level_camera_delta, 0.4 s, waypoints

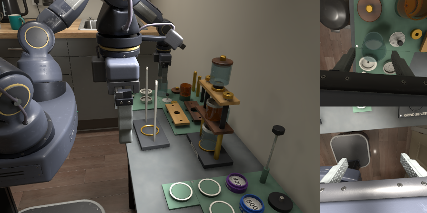R -60 232 386, 0 100 0, 22 0 -97, 110. L 27 414 1067, 0 100 0, 21 0 -98, 74. Base. Camera 503, 2 47 88, 100 -4 0

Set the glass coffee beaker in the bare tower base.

R500500500500500500500 L500528500501499499500 B500500500
